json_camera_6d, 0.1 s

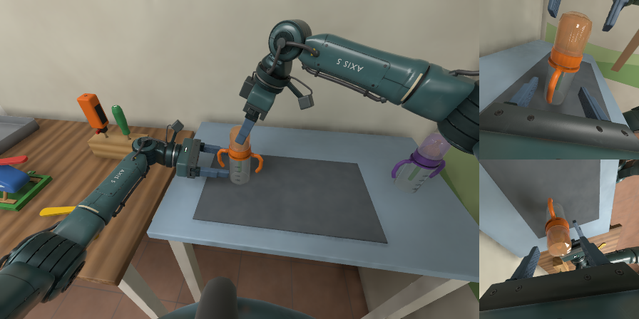R 14 -75 523, -36 64 68, -26 64 -73, 78. L -41 7 601, 98 14 14, 1 66 -75, 79. Base. Camera 473, 0 -74 -67
{"right": {"position": [0.014, -0.075, 0.523], "rotation": [0.898, 0.435, 0.063, -0.258, 0.636, -0.727], "gripper": 0.078}, "left": {"position": [-0.041, 0.007, 0.601], "rotation": [0.197, -0.738, -0.645, 0.015, 0.660, -0.751], "gripper": 0.079}, "base": [0.000, 0.000, 0.000]}

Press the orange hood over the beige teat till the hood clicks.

{"right": {"position": [0.034, -0.087, 0.497], "rotation": [0.898, 0.436, 0.060, -0.260, 0.635, -0.728], "gripper": 0.078}, "left": {"position": [-0.072, -0.001, 0.594], "rotation": [0.196, -0.738, -0.645, 0.014, 0.660, -0.751], "gripper": 0.079}, "base": [0.000, 0.000, 0.000]}
